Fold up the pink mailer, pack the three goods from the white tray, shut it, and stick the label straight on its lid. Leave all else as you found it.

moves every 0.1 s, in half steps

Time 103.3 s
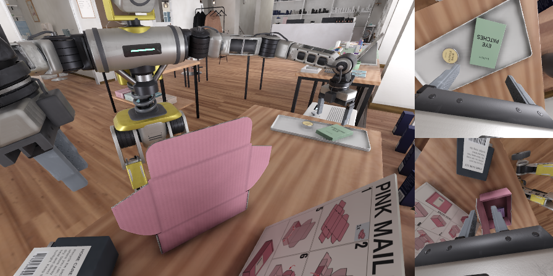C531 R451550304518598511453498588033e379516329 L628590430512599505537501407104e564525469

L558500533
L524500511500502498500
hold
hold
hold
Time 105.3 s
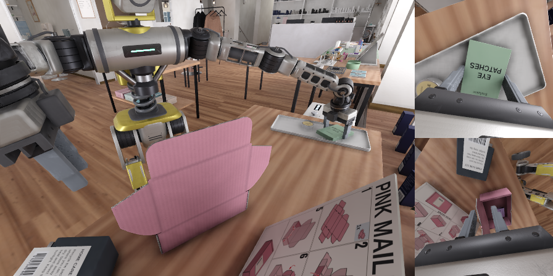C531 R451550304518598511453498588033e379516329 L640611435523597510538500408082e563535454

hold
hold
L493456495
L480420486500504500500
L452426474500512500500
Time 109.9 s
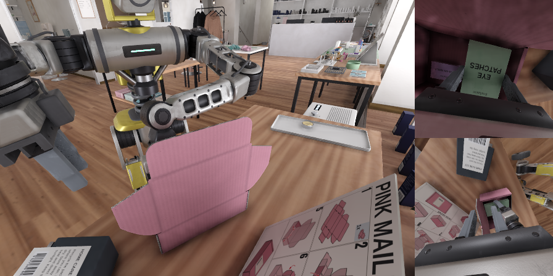C531 R451550304518598511453498588033e379516329 L479599333512597479412500452082e527537391

L500592502
L500564502500502500500
L500534500500502500508
hold
hold
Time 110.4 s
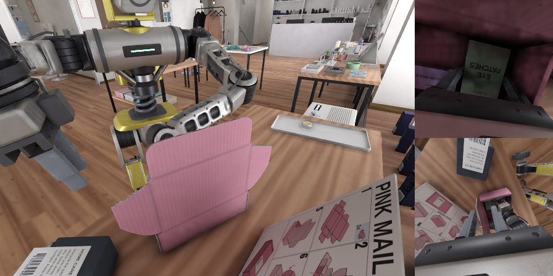C531 R451550304518598511453498588033e379516329 L478611333511597479412500453090e524543393

L500500502
hold
hold
hold
L500454500
L502408502e518460496
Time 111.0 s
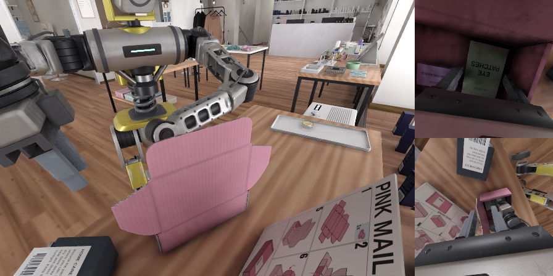C531 R451550304518598511453498588033e379516329 L479605333511597479412500452090e525542392

L513392508500498500500e529454503
L527408523500496500500
L554442544502492500500
L574478563502488500497
L584498574502486502500
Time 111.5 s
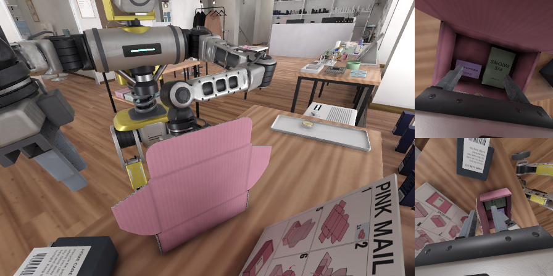C531 R451550304518598511453498588033e379516329 L491588344512597480415500447087e538533399

L586502576502486502500
L586502574502486500500
L586502574504486500497
L586504574504486501500
L584502572502486502500
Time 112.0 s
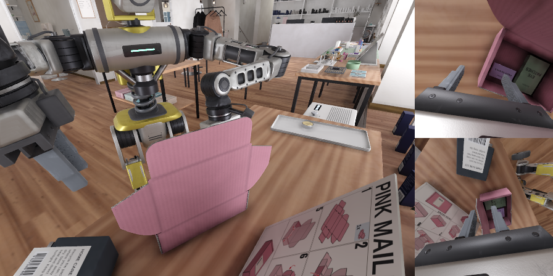C531 R451550304518598511453498588033e379516329 L514589364513598483423500436084e556532421

L584502572502486500500
L585502572502486500500
L586502574502486502500
L584500574502486502496
L584500574502486500500
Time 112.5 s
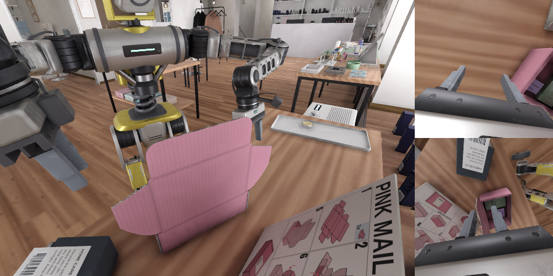C531 R451550304518598511453498588033e379516329 L537589383514598486432500427080e565528450

L585500572502486500500
L586502574502486502500
L586502574502486502497
L584502574502486502500
L584500572502486500500
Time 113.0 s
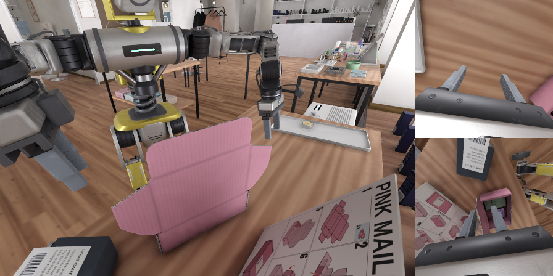C531 R451550304518598511453498588033e379516329 L559589403515598490442500419077e562522477

L584500572500488500500
L586500574500488502500
L586500574502486502500
L585502572502486502496
L584502572502486502500
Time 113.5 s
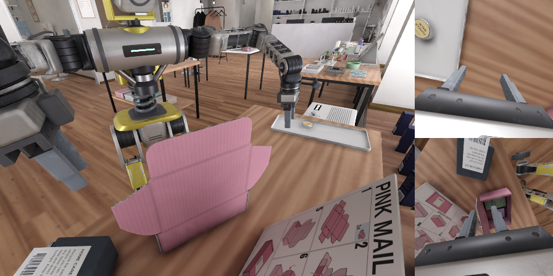C531 R451550304518598511453498588033e379516329 L582590422514599492452500412073e555516492

L584500574500486500495e483496528
L584500574500486500500
L584500572500486502500
L584502572502486502500
L584502572502486500497
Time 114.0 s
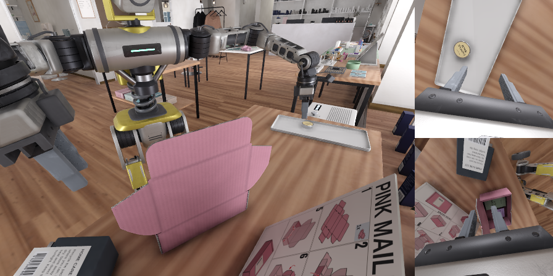C531 R451550304518598511453498588033e379516329 L605590442513599494464500407069e552515497

L584502574502486500500
L579500569500488502500
L550500542500492500500
hold
hold
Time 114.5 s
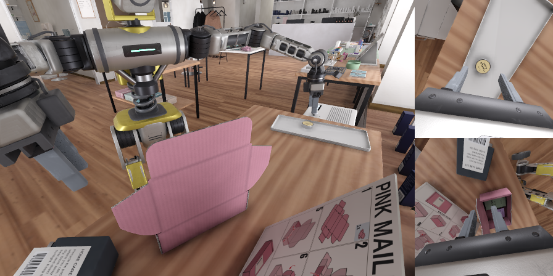C531 R451550304518598511453498588033e379516329 L618590453513599496471500404069e553516495

L500500500
hold
L500500500
hold
hold
L498536500500500500497
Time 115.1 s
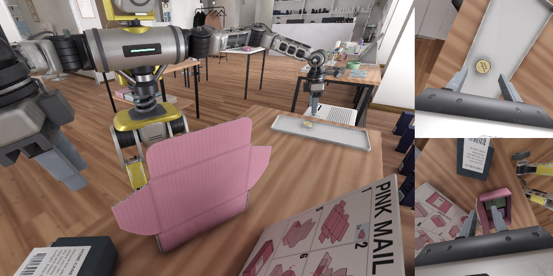C531 R451550304518598511453498588033e379516329 L618590453514599496471500404069e553516495

L498572498500500500496
L498590498
L498584498500500500497
L498560500
L500534500500500500497
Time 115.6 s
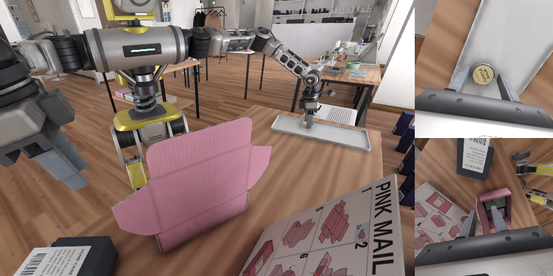C531 R451550304518598511453498588033e379516329 L617610453513599496471500404059e557519489

L500514500
L500504500500500500497
L500500500
L500500500500500500497
hold
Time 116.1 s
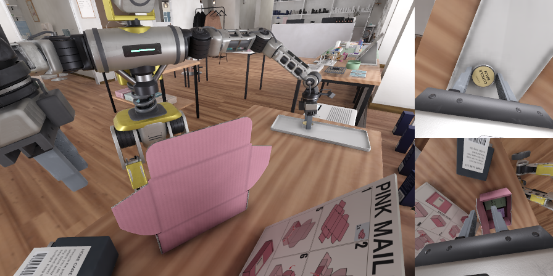C531 R451550304518598511453498588033e379516329 L618611453514599496471500404053e557520488

L500500500500500500497
hold
L500500500500500500497
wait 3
L493456493
L481420480500504500496
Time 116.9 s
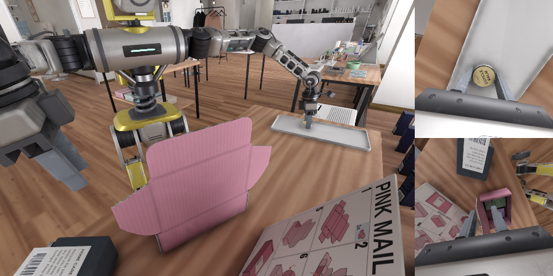C531 R451550304517598511453498588033e379516329 L617608453513599496471500404049e557519489

L456428457500510500509
L433464434500516502500e490494519
L424484421500518502500e497502506
L421490419498516500500e502504498
L419492419498516502500
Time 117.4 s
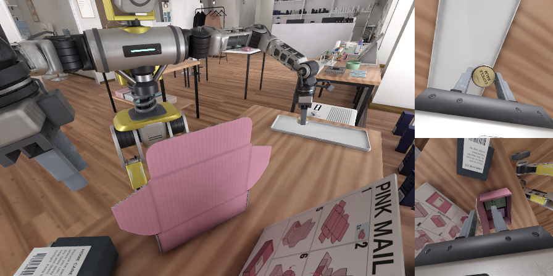C531 R451550304517598511453498588033e379516329 L600597436513599494459500409049e554517494

L419492417498516502500
L421492417500516502500
L421492417500516500500
L421492417498516500500
L421492419498516500500
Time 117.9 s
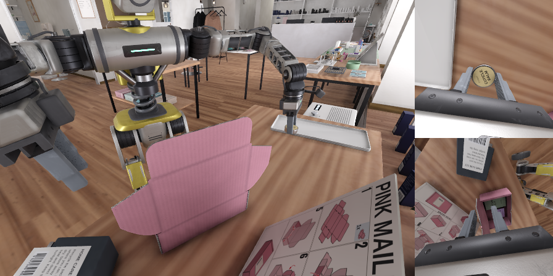C531 R451550304517598511453498588033e379516329 L579595414511599492446499416049e558519486

L421490419500516502500
L421490419500516502500
L421488417498516500500e521516429
L421488419498516500500e518512419
L421488419500516500500
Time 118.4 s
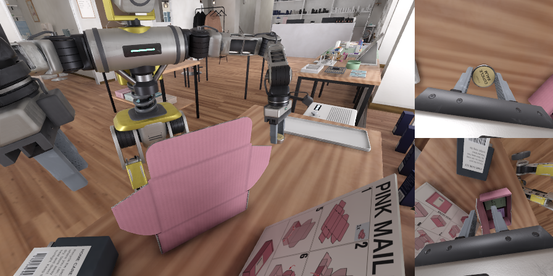C531 R451550304517598511453498588033e379516329 L560592395510599490435498424049e564524468

L421490419500514500500
L421490419500514500500
L421490419500516500500
L419490419500516500500
L419492419498516500500
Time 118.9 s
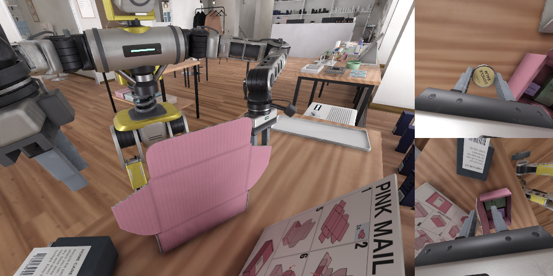C531 R451550304517598511453498588033e379516329 L537590371508599489424499435049e563529442

L421494419498516500500e473502399
L422494421500516500500
L419496419500516500500
L419498419500516500500
L421498419500514498500
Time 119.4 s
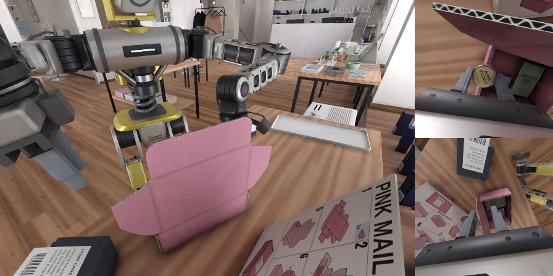C531 R451550304517598511453498588033e379516329 L515588350507599488415499447049e553530415

L426500426500514498500
L454500453
L484500484
hold
hold
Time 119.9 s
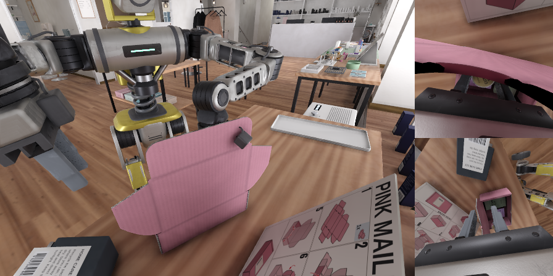C531 R451550304517598511453498588033e379516329 L505588339507599488412500452049e544530404

hold
L502540500
L502580500
L500600500
L498594498
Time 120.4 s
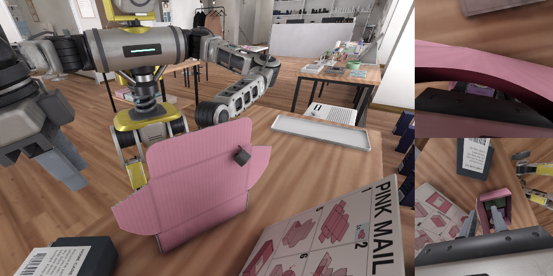C531 R451550304518598511453498588033e379516329 L505602339507599488412500452049e543536404

L498566500
L500534500500500500510
L500510500500500500508
hold
L500500500
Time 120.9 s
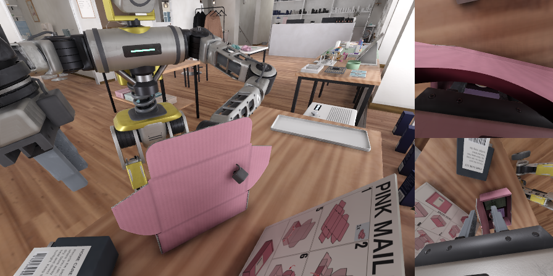C531 R451550304518598511453498588033e379516329 L505611339507599488412500452057e541541404

hold
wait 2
L500454502
L502412504
L507404509500492504500
L510426517503480510500
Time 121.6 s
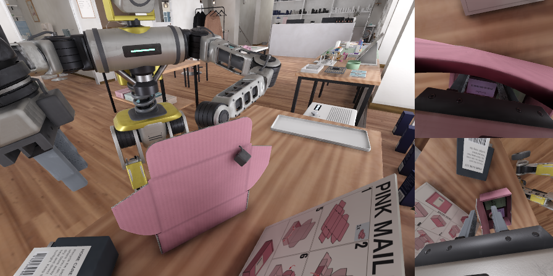C531 R451550304518598511453498588033e379516329 L506598340506599488413499450057e544534405

L513444521503472512500
L513454523506468513500
L515456524506466515500
L517456526506464515500
L515456526504464514500
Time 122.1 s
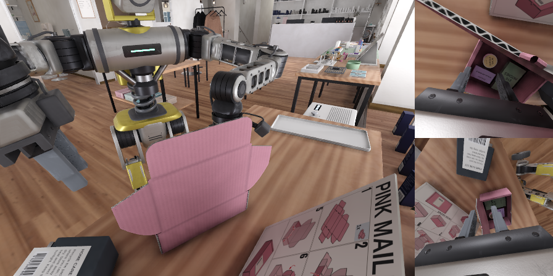C531 R451550304518598511453498588033e379516329 L510584346496600493432492427057e550530411

L515456526506464513500
L515458524506466515500
L517458524506466515500
L521460522504466514500
L526464517504464514500
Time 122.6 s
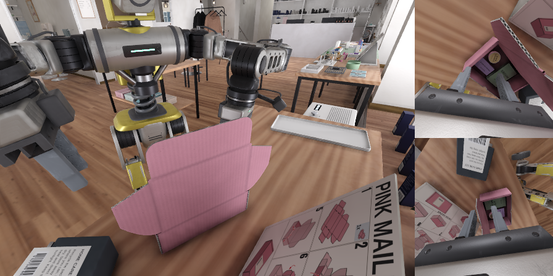C531 R451550304518598511453498588033e379516329 L514573353486599494460489409057e556527419

L530470514506464515500
L534472512506466515500
L539476505504466516500
L545480503504464514500
L546484500506464513500
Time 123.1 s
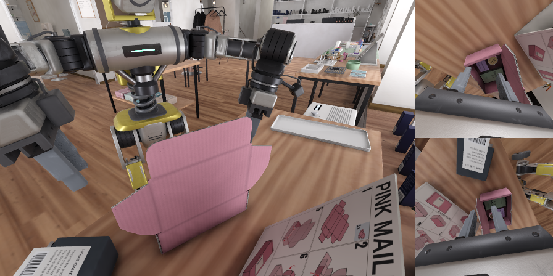C531 R451550304518598511453498588033e379516329 L524565355474596491494489401057e560526427

L546486496506466513500
L543488493504466516500
R504502500 L541490489504466516490
R524516497499500504500 L538492481506464513500
R546532494497498506500 L535494470506464513488
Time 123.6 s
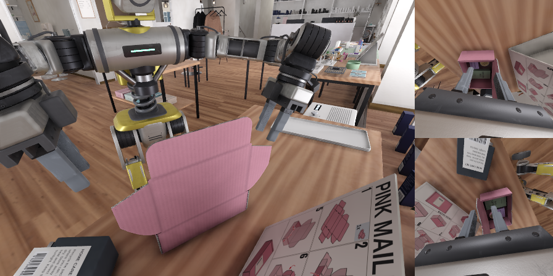C531 R453551304517598511453498588033e381516329 L535562353465593486527496404047e561525431

R558540495495498509500 L527498456504466514500
R556538495495498507500 L518502453504468514500
R534522496497500504500 L506502469503480508500
R512508499 L503502490500492502500
hold
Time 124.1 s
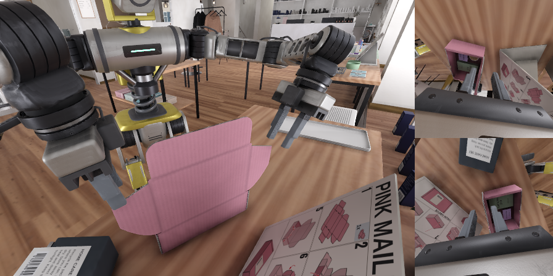C531 R463558303511599508452498588033e393517328 L539562344461590481548502412035e559526426

L500500502
hold
hold
R502530504498500498489 L487528494498500498487
R505556507496500499481 L477552491496500499479
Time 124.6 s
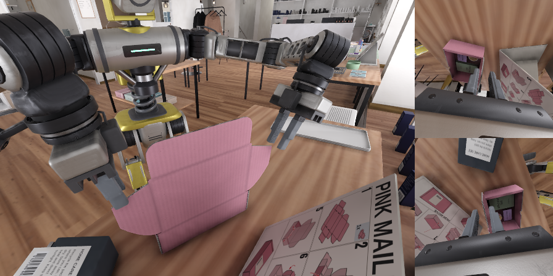C531 R464562304512599507452499588014e392519328 L538566344462590479548500412014e559527426

R504550503 L479546491
R502522502 L491520495
hold
R500502500
hold
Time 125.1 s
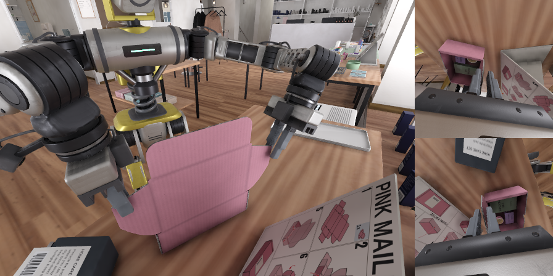C531 R464567304512599506452500588014e391522328 L536570343461590479548500412014e559530426

R500500500500500500486 L500500500500500500486
hold
hold
hold
R500500502500508500500 L498498502500492500500
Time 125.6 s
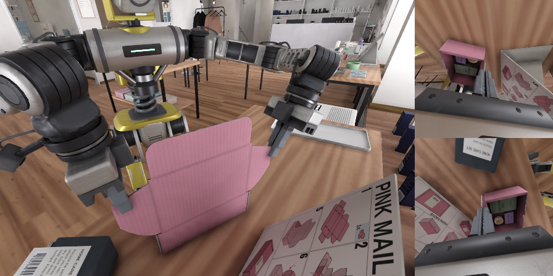C531 R464567304512599506453500588002e391522328 L536570343461590479548500412002e559530426

R497498508500524500500 L493498509500476500500
R496498515500536500500 L488498516500464500500
R496496517500538500500 L484496518500462500500
R498498516500538500500 L484498516500462500500
R498498516500540500500 L484498514500462500500
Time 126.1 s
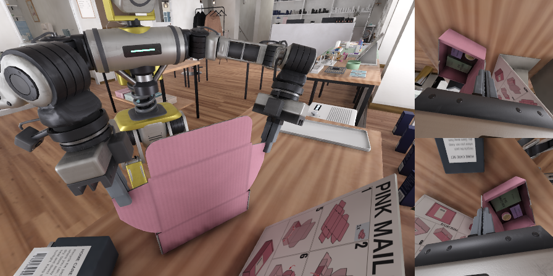C531 R463567307514599502483501599002e388522328 L533570347470590467574500432002e562530434

R500498516500540500500 L483500512500460500500
R500498516500540500500 L481500510500460500500
R502500516502538500500 L481500510500462500500
R502500516502538500500 L481500508502462500500
R504500516500540500500 L481500506502462500500
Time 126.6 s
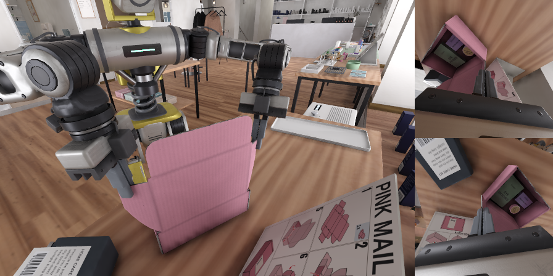C531 R463566312514599497519500598002e386522328 L528570350484590459593500463002e563529439

R504500516500540500500 L478500505500462500500e499490492
R506498515500540500500 L478500505500462500500e499492490
R506500515500538500500 L478500503500462500500
R508500515500538500500 L478500503500462500500
R508500515500538498500 L478502503500462500500
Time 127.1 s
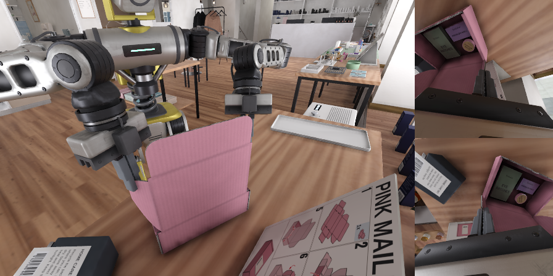C531 R464566315512599492553500585002e386522328 L523570351499590455600500498002e562528436

R508500515498538498500 L478500501498462498500
R508502517496538497500 L476502501496462499500
R506504517495538495500 L476504501494462499500
R506506519493538493500 L476506503492462497500
R505508522489534489500 L476510503487466496500
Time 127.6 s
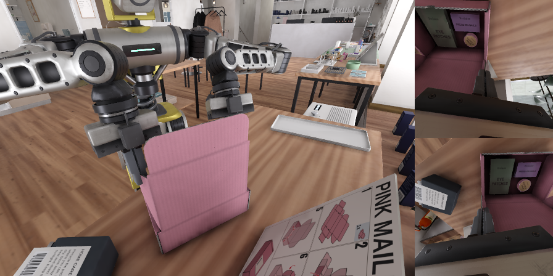C531 R466567320512598483579501562002e388522328 L517571352518586453594498533002e559531428

R501510524482530486500 L477514507481470494500
R499514526480526482500e486504502 L477518511477474493500
R497516527477524481500 L477520513473478491500
R493520525473518479500 L480524515470484488500
R489524526469508480500 L484526518468492484500e491522493
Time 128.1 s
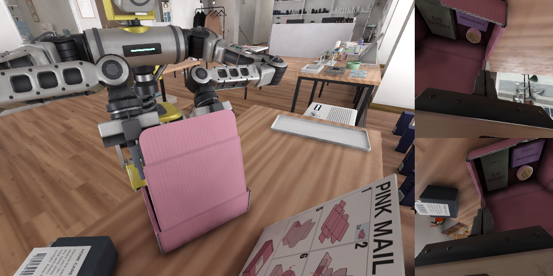C531 R465572327521589459590499544002e385525328 L511576355536570438586501551002e555539423

R489522522472500483500 L484524514472500485500e497470476
R492518515479498491500 L489518509480504488500e496406448
R495514509483496494500 L491514507487506492500e481370428
R497512508485494494500 L493514509491506491500e455368417
R495512507485494496500 L497512508491506491500e431380416
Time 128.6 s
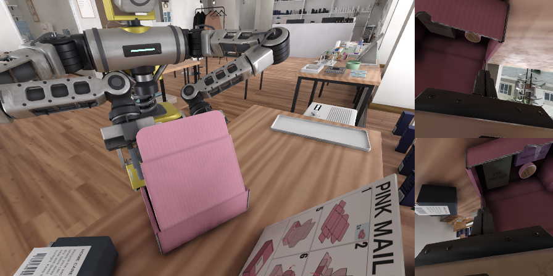C531 R463576331530578445589499547002e381529329 L509581358541554426587501549002e550518409

R499508504490496497500 L501508506493506493500e445414442
L502502502e469462476
R502500500
hold
R500500500498500500517 L500500498
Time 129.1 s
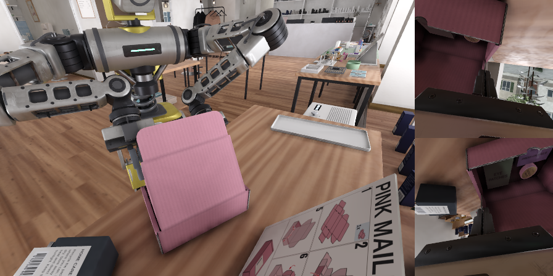C531 R462577331531576443588500548002e381530330 L510582359541551425588500548002e543507402

L500500498500500500500
hold
hold
hold
R498500500500498500500
R496498502500496502500
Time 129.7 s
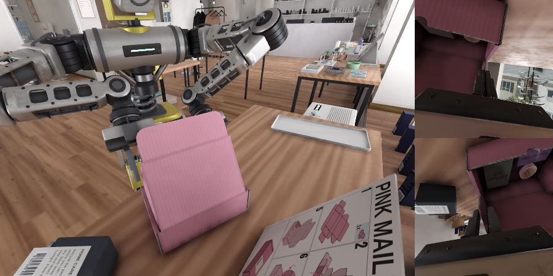C531 R462577331531576443588500548019e381531330 L510582358541552425588500548002e543507402

R476482517511498507500
R453460530522502511500
R441456511528500515500
R442464475529494519505
R465468460522484517500
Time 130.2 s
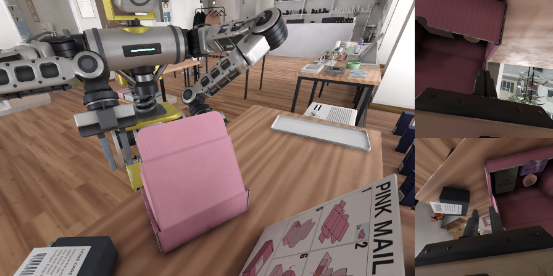C531 R450568331523589460586501551024e370523331 L510582358541552425588500548002e543507402

R492468465514472512504
R510466470507464511500
R516464470505462511505
R520464469505462511500
R523466471505462511504
